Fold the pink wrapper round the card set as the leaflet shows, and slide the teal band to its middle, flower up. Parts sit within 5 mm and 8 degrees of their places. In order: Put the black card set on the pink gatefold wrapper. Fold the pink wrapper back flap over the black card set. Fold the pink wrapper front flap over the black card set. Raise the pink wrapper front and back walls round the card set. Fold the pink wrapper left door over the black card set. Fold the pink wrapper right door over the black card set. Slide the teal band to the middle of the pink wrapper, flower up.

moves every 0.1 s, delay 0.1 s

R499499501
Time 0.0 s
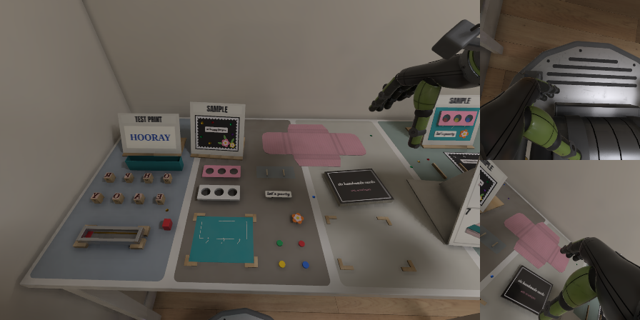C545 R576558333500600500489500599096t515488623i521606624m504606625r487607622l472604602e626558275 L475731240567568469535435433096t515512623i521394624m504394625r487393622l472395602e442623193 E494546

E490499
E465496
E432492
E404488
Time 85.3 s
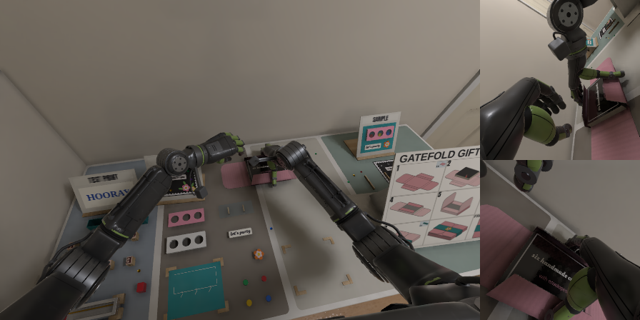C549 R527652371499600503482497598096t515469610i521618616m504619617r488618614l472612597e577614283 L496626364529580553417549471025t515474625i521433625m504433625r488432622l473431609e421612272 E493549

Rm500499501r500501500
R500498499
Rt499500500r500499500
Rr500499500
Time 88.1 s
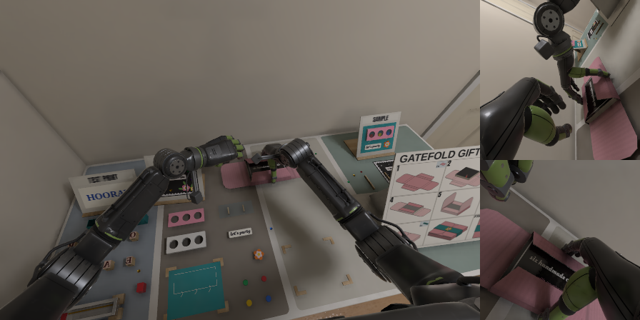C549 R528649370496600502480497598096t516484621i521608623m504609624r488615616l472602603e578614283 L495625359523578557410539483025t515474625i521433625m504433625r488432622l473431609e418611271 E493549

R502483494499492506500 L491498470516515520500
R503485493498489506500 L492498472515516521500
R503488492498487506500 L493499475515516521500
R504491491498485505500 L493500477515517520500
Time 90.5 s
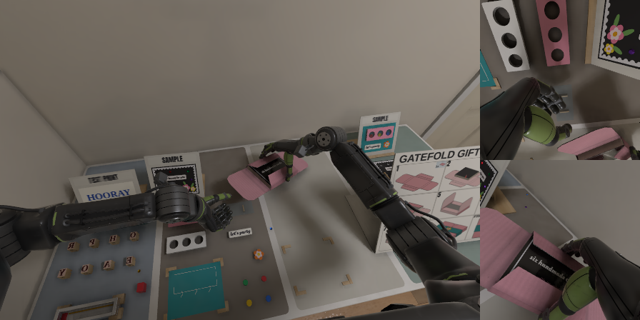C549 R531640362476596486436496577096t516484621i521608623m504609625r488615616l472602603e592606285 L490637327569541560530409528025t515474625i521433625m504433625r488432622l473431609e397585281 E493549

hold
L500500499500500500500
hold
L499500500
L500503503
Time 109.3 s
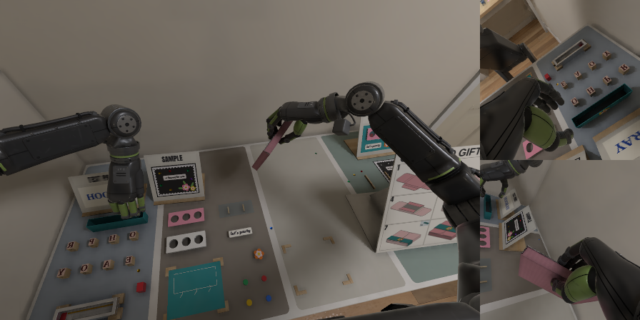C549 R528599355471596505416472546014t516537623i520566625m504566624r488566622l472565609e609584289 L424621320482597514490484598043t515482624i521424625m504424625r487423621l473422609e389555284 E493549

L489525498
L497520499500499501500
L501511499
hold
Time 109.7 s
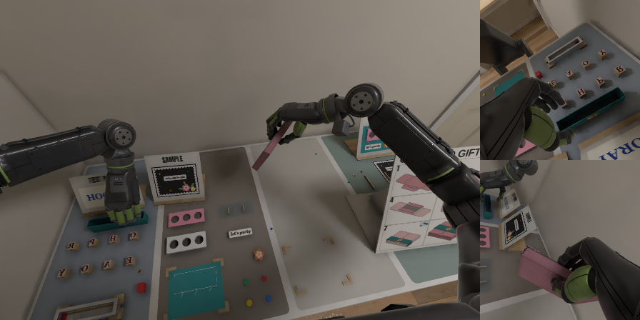C549 R528599355471596505416472546014t516537623i520566625m504566624r488566622l472565609e609583289 L420631320480597512485485598043t515482624i521424625m504424625r487423621l473422609e388559282 E493549

L500499499
hold
L500500499
L499504498
L499508498
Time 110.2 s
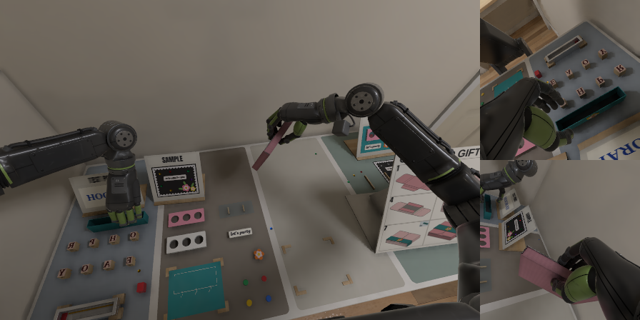C549 R528599355471596505416472546014t516537623i520566625m504566624r488566622l472565609e609583289 L420633320480597512486485598043t515482624i521424625m504424625r487423621l473422609e388560282 E493549

L498514497
L497520496500499500500
L497520497
L499517499
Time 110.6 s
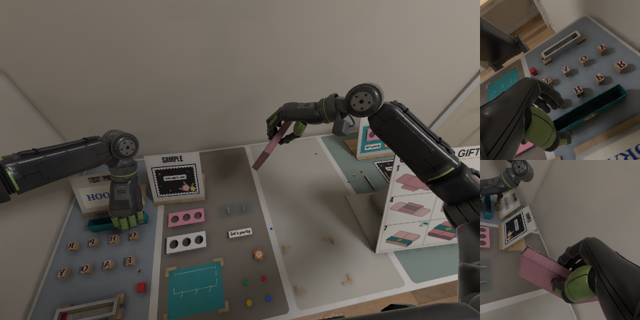C549 R528599355471596505416472546014t516537623i520566625m504566624r488566622l472565609e609583289 L418639319480597512485485598043t515482624i521424625m504424625r487423621l473422609e388562282 E493549

L500514499501500500500
L500512499
L500508498
L500505499
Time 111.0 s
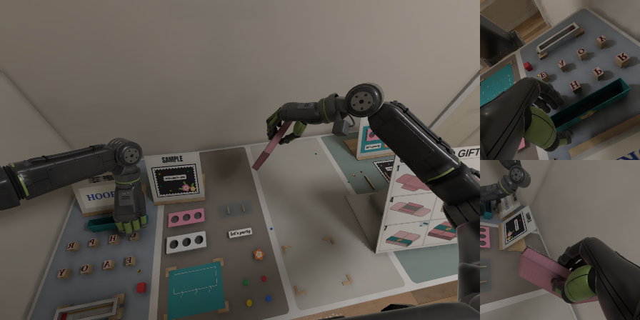C549 R528599355471596505416472546014t516537623i520566625m504566624r488566622l472565609e609583289 L418646319480597512485484598043t515482624i521424625m504424625r487423621l473422609e389566282 E493549

L500503499
Lm499498501
Lm499497501
Rt501524489l500499500
Lt500497500i500503500m499501501r500503500l500504500
Lt500496500i500505500m500503501r500505500l500506500
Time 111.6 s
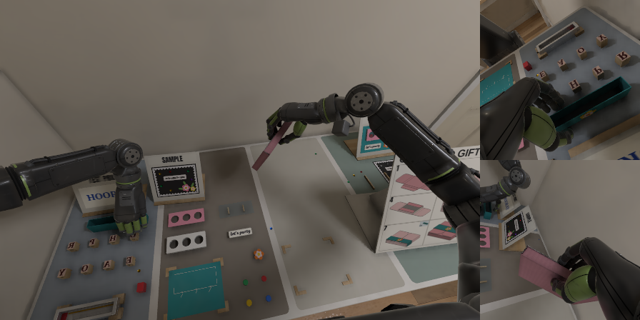C549 R528599355471596505416472546014t516537623i520566625m504566624r488566622l472565609e609583289 L418646319480597512485485598042t515482624i521424625m504426624r487424621l473422609e390566283 E493549

Lm500503501
Lt500496500i500505500m500504500r500505500l500505500
Li500505500m500505500r500504500l500505500
Lt500497500i500505500r500504500l500505500
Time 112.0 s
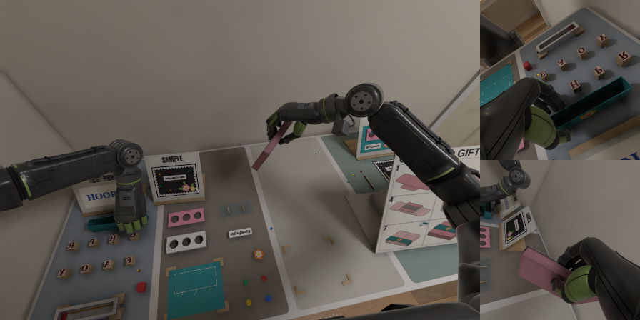C549 R528599355471596505416472546014t516537623i520566625m504566624r488565622l472565609e609583289 L418646319480597512485485598033t515478624i521430625m504429625r487429621l473428609e390567283 E493549

Lt500497500i500505500m500505500r500504500l500505500
Lt500497500i500505500m500505500r500504500l500505500
Lt500497500i500505500m500504500r500504500l500504500
R500498498 Lt500497500i500505500m500505500r500504500l500504500
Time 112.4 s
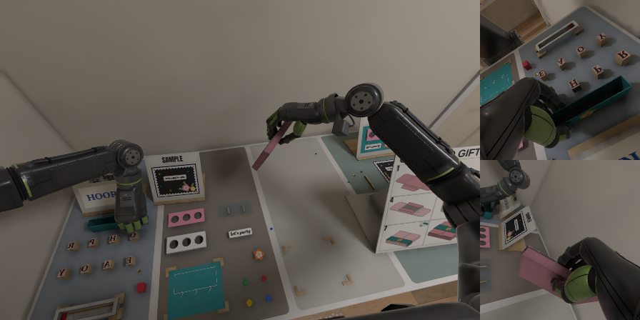C549 R528599355471596505416472546014t516537623i520566625m504566624r488565622l472565609e609583289 L418647319480597512485484598024t515475624i521436625m504435625r487434621l473435609e390567283 E493549

Lt500501500i501500500m500505500r500504500l499504500
Lt500498500i500502500m499500500r500506500l499504500
Lt501487497i500506498m500501499
Lt502477493i499511496m500503497
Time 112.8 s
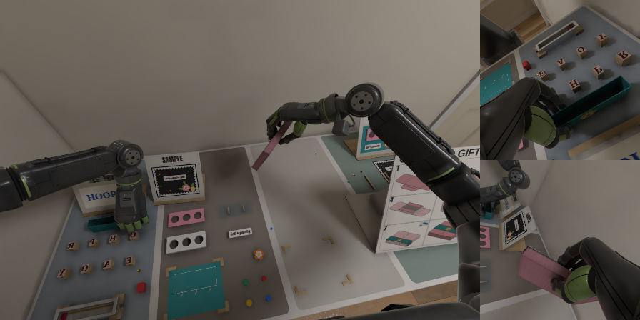C549 R528599355471596505416472546014t516537623i520566625m504566624r488565622l472565609e609583289 L418647319480597513485484598023t515476624i521438626m504438626r487440622l472440609e390567283 E493549

Lt502474491i499513495m501506497r500503499
Lt502476492i499514495r501504498
Li499516495m500507498r501505498l500501500
hold
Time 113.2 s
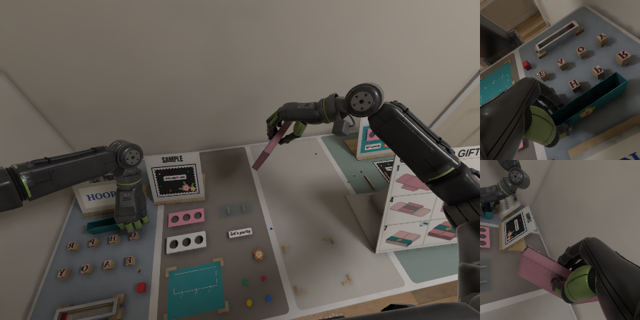C549 R528599355471596505416472546014t516537623i520566625m504566624r488565622l472565609e609583289 L418647319480597513485484598019t516472624i521437625m504438625r487440622l472440609e390567283 E493549

Lr500504499
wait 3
L501500499t500476492r501504498
hold
hold
R497495498499499502500
R493490498496499504500
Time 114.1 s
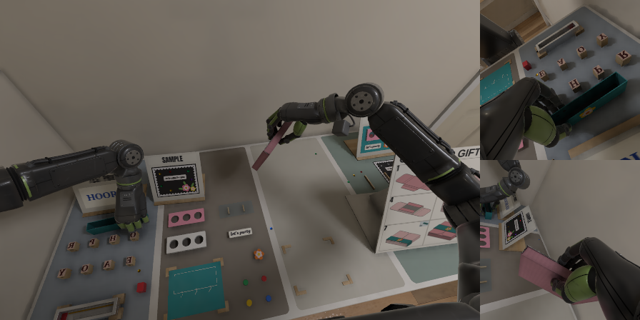C549 R527599355471596505416472546014t516537623i520566625m504566624r488565622l472565609e609583289 L419647319480597513485484598019t516472624i520438626m504439625r488441621l472441609e390567283 E493549

R487482497493499508500
R482476495491498511500
R480472494489498513500
R479472494488498514500
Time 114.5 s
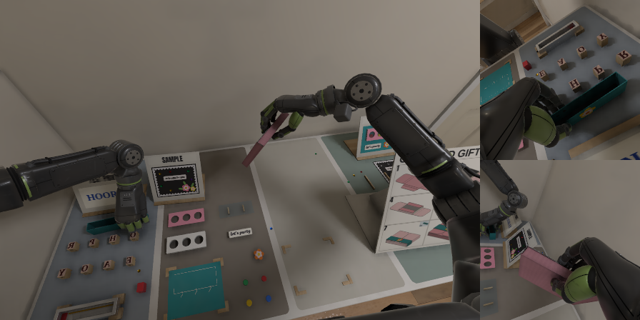C549 R520590353456590491419465548014t516537623i520566625m504566624r488565622l472565609e605584293 L419647319480597512485484598019t516472624i520438626m504439625r488441621l472441609e390567283 E493549

R481473494488498515500
R484475492488498515500 L500499499
R487477490487499515500 L500493499
R490479489487499514500 L500485499
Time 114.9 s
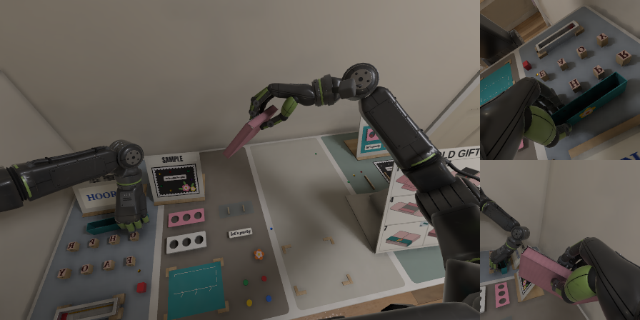C549 R513580350441577477425459552014t516537623i520566625m504566624r488565622l472565609e601586295 L419646319480597512485484598019t516472624i520438626m504439625r488441621l472441609e390567283 E493549

R492480489487500514500 L500472499t499476492m501505498r500503499
R494482488487500514500 L502462499500500499500
R496484487487500514500 L511460501500501495500e498482502
R498487487487500514500 L522463503500503491500
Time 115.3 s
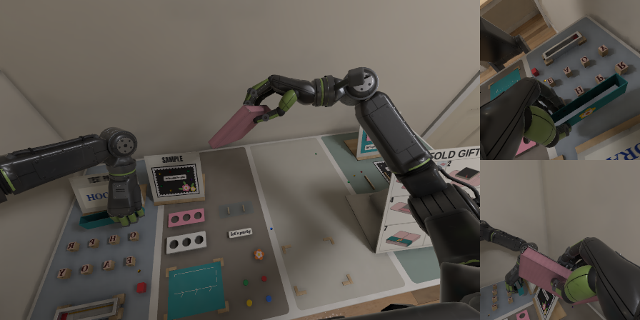C549 R508570344425554462436455562014t516537623i520566625m504566624r488565622l472565609e599591294 L421632319483598513485485598019t515472624i520438626m504438625r487440622l472441609e387560281 E493549

R501489486487501514500 L533467505500505487500
R504491485487501514500 L542471506500506483500
R506494484487501514500 L546471506499506480500
R508496484487502514500 L546470504499507479500
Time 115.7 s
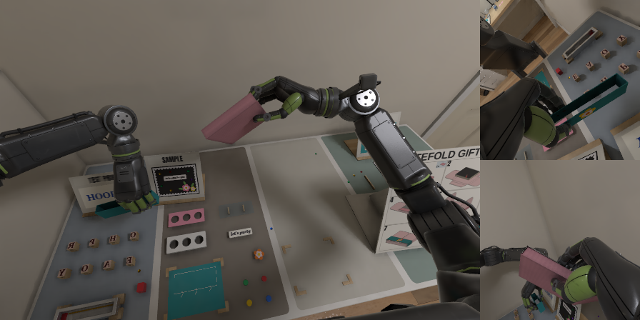C549 R509566339417533455445455570014t516537623i520566625m504566624r488565622l472565609e599596289 L436621321504599513489487599019t515472624i520438626m504438625r487440622l472441609e389558283 E493549

R510500483487502514500e507517473 L544468502500507480500e509496509
R512503481487502514500 L543466500500507480500e509494509
R514506480487502514500 L541464499500508480500
R516509480487502513500 L539463497500509480500
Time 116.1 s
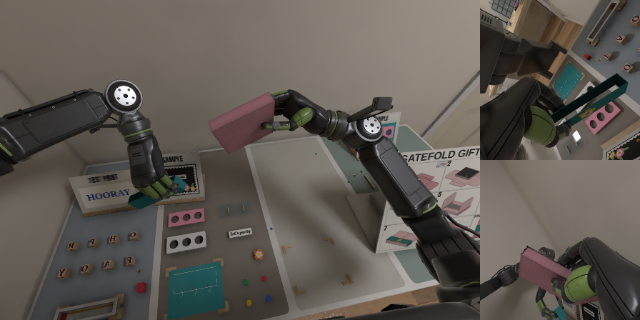C549 R513566331411506455456460581014t516537623i520566625m504566624r488565622l472565609e602603277 L456606322534593510496490599019t515472624i520438626m504438625r487440622l472441609e393556287 E493549

R517513479487502513500 L537461495500509480500
R519516478488503512500t502524489r500498500 L535460493500508480500
R521519476489503512500 L534458491500509479500e509498507
R521522475489503512500e488518448 L532456489500509479500e509496507
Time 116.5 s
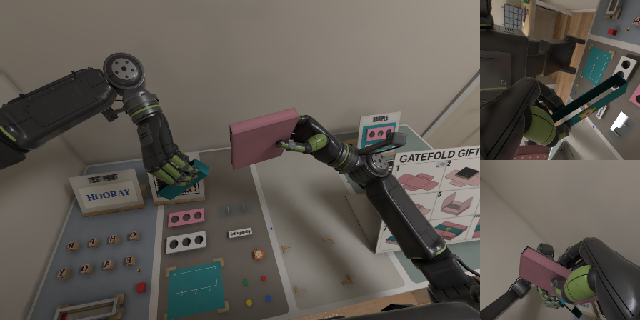C549 R521571323410481461467469589014t516537623i520566625m504566624r488566622l472565609e603611259 L473589320561579504506490599019t515472624i520438626m504438625r487440622l472441609e397556291 E493549

R521523476489503511500r500496499e481518449 L528455488500509480500e509497507
R519522478490502510500e477516454 L525456487500510480500e510499507
R514515483493501508500e479510466 L524457487500510481500
R508510489496501505500e485507480 L524463488500508484500e515505510
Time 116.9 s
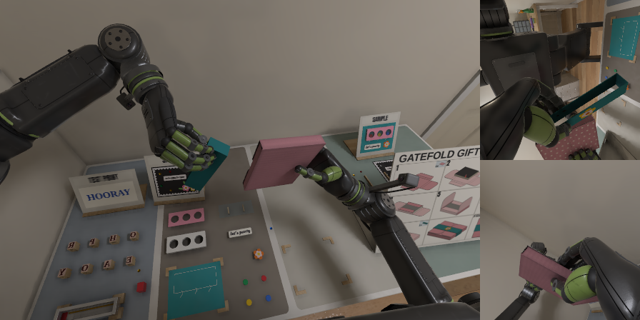C549 R530580314413461469476479595014t516537623i520566625m504566624r487565622l472565609e596618236 L486569315582558494517486598019t515472624i520438626m504438625r487440622l472441609e400555294 E493549

R503504495e492504491 L525476493500505489500e520511511
L525491499500503494500
R500499499 L520498502500501497500
L513501501
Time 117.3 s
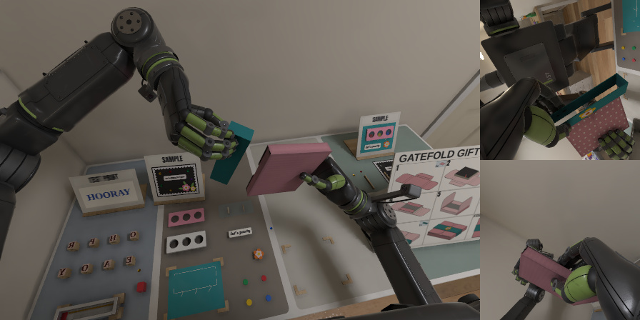C549 R532581313414458471477480595014t516537623i520566625m504566624r487565622l472565609e592620231 L497560313588546488522484596019t515472624i520438626m504438625r487440622l472441609e408557299 E493549

L505501499
L500500498
hold
L499499499
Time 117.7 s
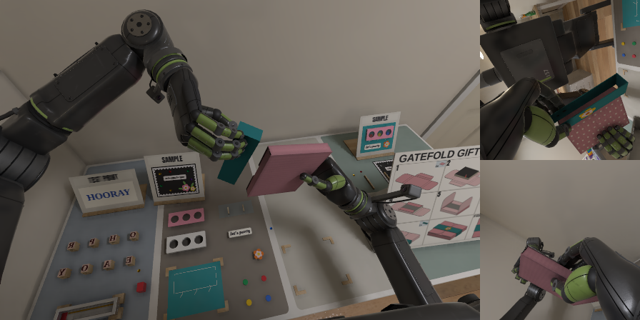C549 R532581312414458471477480595014t516537623i520566625m504566624r487565622l472565609e592620231 L499561313588545488522484596019t515472624i520438626m504438625r487440622l472441609e411558300 E493549

Lt499477492i501515494m500505498r501504498
hold
L500499498
Li499513495
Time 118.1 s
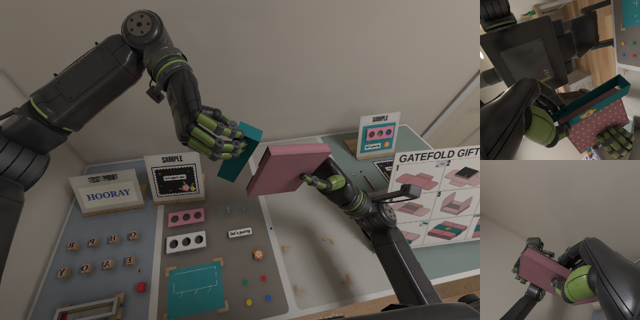C549 R532581312414458471477480595014t516537623i520566625m504566624r487565622l472565609e592620231 L499561313588545488522484596019t514472624i522439625m504438625r488439621l472441609e411558300 E493549

L502500496500499500500
L503502494500498500500
Rt501523490i500481493m500496498l500499500 L504502494500497500500e500509499
L504502494e502513499
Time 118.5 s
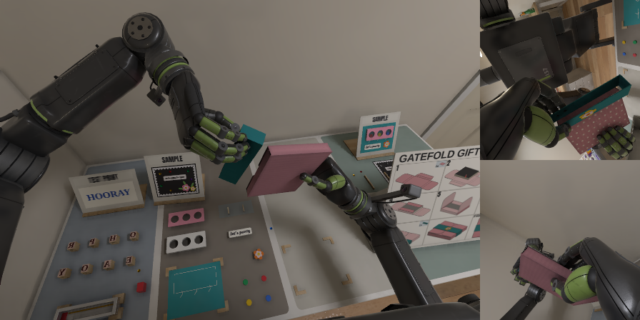C549 R532581312414458471477480595014t516537623i520566625m504566624r487565622l472565609e592620231 L501561312588546490520484597019t514472624i522438625m504438625r488439621l472441609e410558300 E493549

L504502494500498500500
L503501496
L501500497499499500500
hold
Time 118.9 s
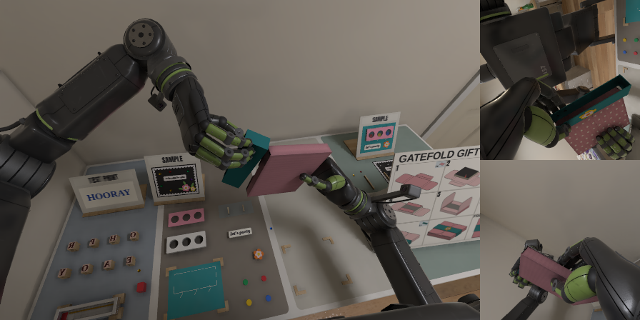C549 R532582312414458471477480595014t516537623i520566625m504566624r487565622l472564609e592620231 L502563311589546492517484597019t514472624i522438625m504438625r488439621l472441609e411562299 E493549

hold
Lt501476492
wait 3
L498499499
hold
hold
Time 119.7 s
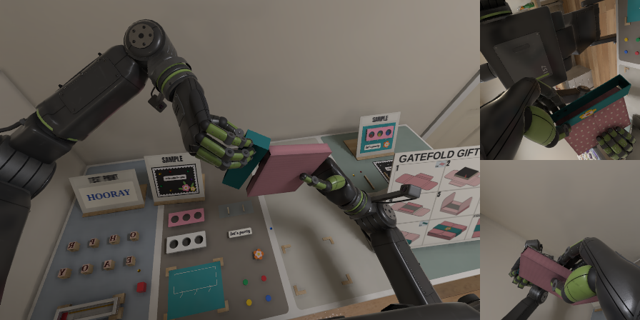C549 R532581312414458471477480595014t516537623i520566625m504566624r487565622l472564609e592620231 L502563311589546492517485597019t515472624i522438625m504438625r488439621l472441609e411562299 E493549

hold
L500499498
L501500498499499500500
L502500497498499499500
L502501495497498499500t502476492
L502501494
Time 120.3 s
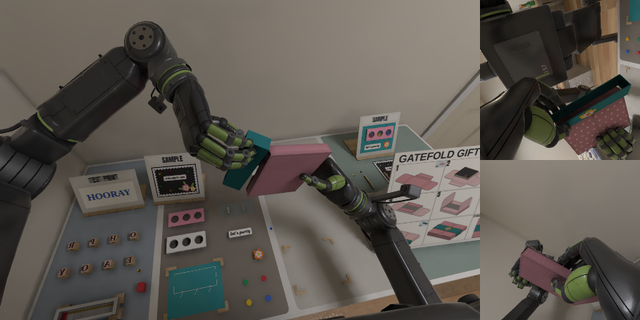C549 R532581312414458471477480595014t516537623i520566625m504566624r487565622l472564609e592620231 L503563310589545492516487598019t515472624i522438625m504438625r488439621l472441609e410563299 E493549

L501501494
L500501495
L499503496500500499500
L499504497500500498500
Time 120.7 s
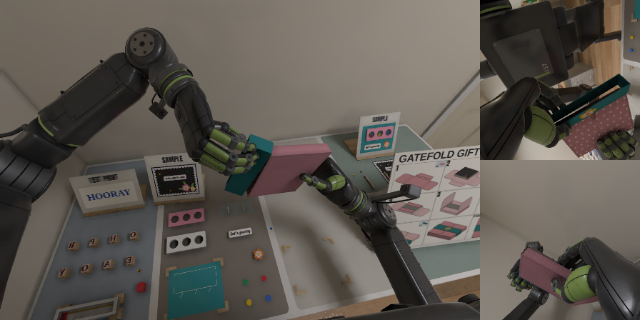C549 R532581312414458471477480595014t516537623i520566625m504566624r487565622l472564609e592620231 L504564308589545492514488598019t515472624i522438625m504438625r488439621l472441609e410564299 E493549

L499504497500499496500
L500503495500496495500
L500503493500493495500
L500501492500491496500
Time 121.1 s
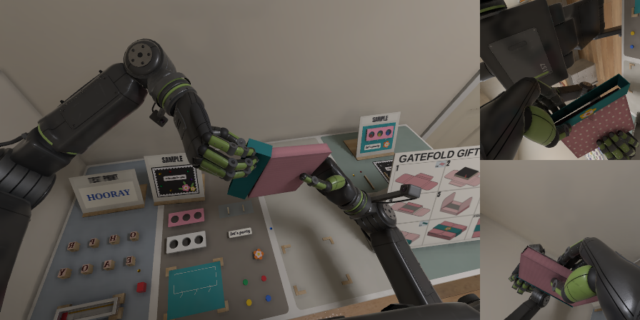C549 R532582312414459471477480595014t516537623i520566625m504566624r487565622l472564609e592620231 L504566307592539496510488599019t515472624i522438625m504438625r488440621l472441609e406569295 E493549

L501501492501489498500
L502500493502488498500e482500488
Rt500523490i500480493m500497499 L502500493503487498500
L502500493503487499500
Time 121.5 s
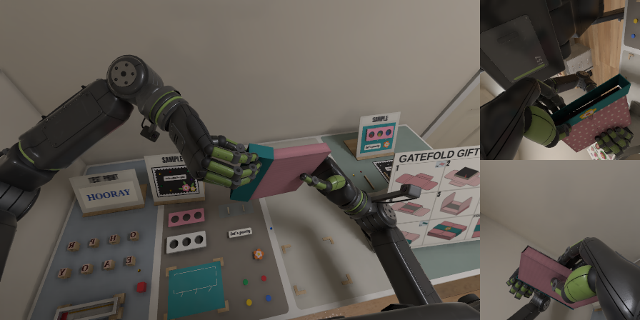C549 R532581312414459470477480595014t516537623i520566625m504566624r487565622l472564609e592620231 L505566306593536510495486599019t515472624i522438625m504438625r488439621l472441609e401570292 E493549

L502500493503487499500
L502500493502488499500
L502500494502490498500
L503499496502493499500
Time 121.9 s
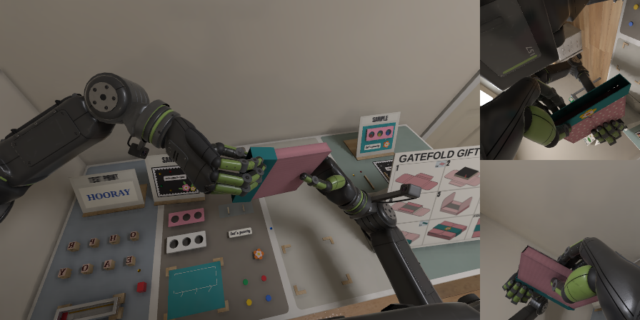C549 R532581312414459470477480595014t516537623i521566625m503566624r487565622l472564609e592620231 L505566304589534530475482595019t515472624i522438625m504438625r488439621l472441609e395569287 E493549

L503499499501496500500
L504499502
L505500502
L505499502
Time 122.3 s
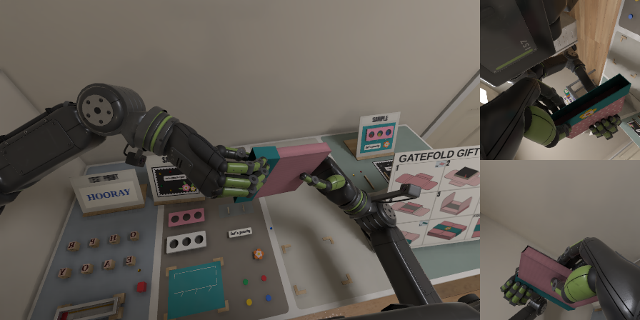C549 R532581313414459470477480595014t516537623i521566625m503566624r487565622l472564609e592620231 L507566305587533537468480593019t515472624i522438625m504438625r488439621l472441609e394569287 E493549

L505499502500501500500
L504499501
L504499500500501499500
L502499500
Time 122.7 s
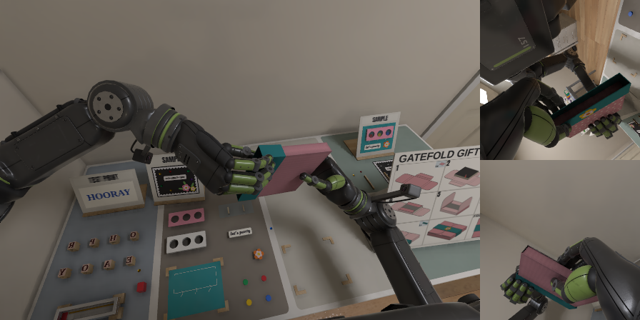C549 R532581313414458471477480595014t516537623i521566625m503566624r487565622l472564609e592620231 L509566306587533536469480593019t515472624i522438625m504438625r488439621l472441609e396569288 E493549

hold
L500499499
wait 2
L500499499
L501499499500501498500
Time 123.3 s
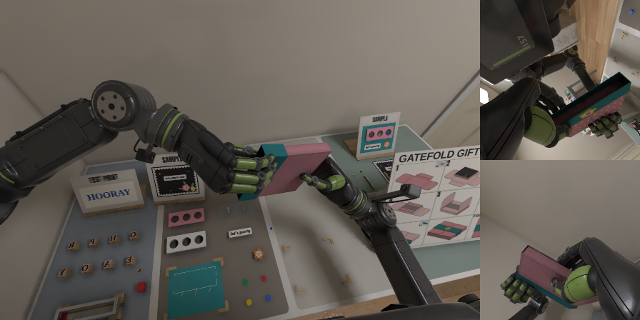C549 R532581313414458471477480595014t516537623i521566625m503566624r487565622l472564609e592620231 L510566306588533535470481593019t515472624i522438625m504438625r488439621l472441609e397569289 E493549

Rt499523490r501497499 L502500500501501497500t503476493
L503501500501501495500
L504501500501500495500e502505499
L505501500
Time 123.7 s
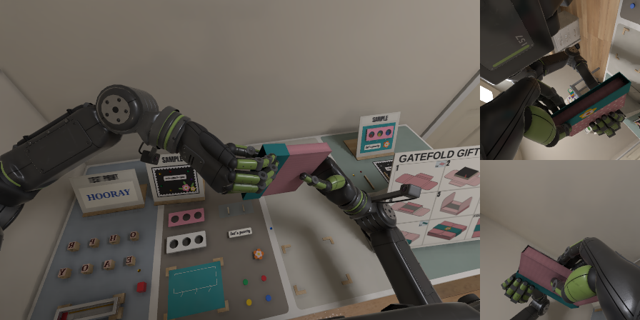C549 R532581313414458471477480595014t516537623i521566625m503566624r488565622l472564609e592620231 L511567306590528535470481593019t516472624i522438625m504438625r488439621l472441609e397571288 E493549

L505500500
L505500500
L505500500
L505500500
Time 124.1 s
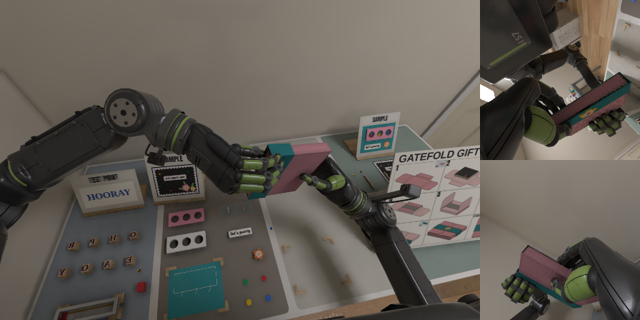C549 R532581313414458471477480595014t516537623i521566625m503566624r488565622l472564609e592620231 L513567307590527535469481593019t516472624i522438625m504438625r488439621l472441609e399572290 E493549

L505500500
L505500500
L504500500
L504500500
